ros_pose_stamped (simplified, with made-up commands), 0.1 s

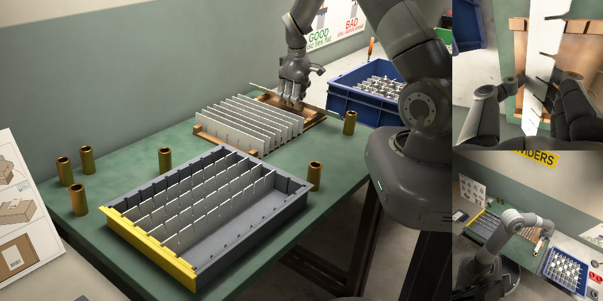R 278 -572 893, -10 -12 -99, 61 78 -16, 8, tips 0 -17 174, 30 15 177, 0 14 177, -30 15 177. Base. Camera 433 822 1501, 5 -86 -51, -100 -7 2
pose: {position: {x: 0.2779, y: -0.5716, z: 0.8929}, orientation: {x: -0.325, y: -0.943, z: 0.074, w: 0.025}}
gripper: {position: 0.0083}
thumb: {thumb_x: 0.0000, thumb_y: -0.0171, thumb_z: 0.1740}
index: {index_x: 0.0303, index_y: 0.0149, index_z: 0.1773}
middle: {middle_x: 0.0000, middle_y: 0.0145, middle_z: 0.1773}
ring: {ring_x: -0.0303, ring_y: 0.0153, ring_z: 0.1773}
base: {forward: 0.0000, left: 0.0000, turn_left: 0.000}

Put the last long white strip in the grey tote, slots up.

pose: {position: {x: 0.2744, y: -0.5757, z: 0.8957}, orientation: {x: -0.325, y: -0.942, z: 0.074, w: 0.025}}
gripper: {position: 0.0174}
thumb: {thumb_x: 0.0000, thumb_y: -0.0221, thumb_z: 0.1761}
index: {index_x: 0.0303, index_y: 0.0199, index_z: 0.1783}
middle: {middle_x: 0.0000, middle_y: 0.0205, middle_z: 0.1782}
ring: {ring_x: -0.0303, ring_y: 0.0203, ring_z: 0.1783}
base: {forward: 0.0001, left: 0.0000, turn_left: 0.000}
